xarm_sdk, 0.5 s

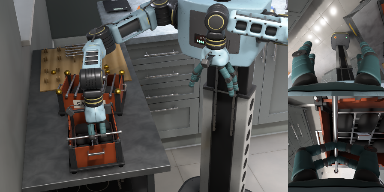R 585 -219 107, 6 4 -100, -77 -64 -7, 0, tips 19 -7 107, 19 7 107, -19 7 107, -19 -7 107. L 397 109 296, 0 0 -100, 0 -100 0, 112, tips 19 66 131, 19 -66 131, -19 -66 131, -19 66 131. Base. Camera 1499 511 960, -74 -44 -51, -49 87 -4
right.set_servo_cartesian([585.1, -219.2, 107.0, -176.2, -0.5, -50.5])
right.set_gripper_position(0)
right.move_thumb(18.6, -7.3, 107.2)
right.move_index(18.6, 6.9, 107.1)
right.move_middle(-18.6, 7.2, 106.8)
right.move_ring(-18.6, -7.1, 106.9)
left.set_servo_cartesian([397.2, 109.3, 295.9, -180.0, 0.2, 0.1])
left.set_gripper_position(850)
left.move_thumb(18.6, 66.1, 131.0)
left.move_index(18.6, -66.1, 131.0)
left.move_middle(-18.6, -66.1, 131.0)
left.move_ring(-18.6, 66.1, 131.0)
base.move(0.0, 0.0, 0.0)

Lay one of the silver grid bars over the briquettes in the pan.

right.set_servo_cartesian([585.0, -220.8, 97.2, -175.9, -0.8, -51.0])
right.move_thumb(18.6, 0.2, 101.3)
right.move_index(18.6, -6.1, 94.7)
right.move_middle(-18.6, -5.5, 95.7)
right.move_ring(-18.6, 5.9, 95.8)
left.set_servo_cartesian([397.0, 109.4, 296.0, -180.0, 0.1, 0.1])
base.move(-0.2, -0.1, 0.0)
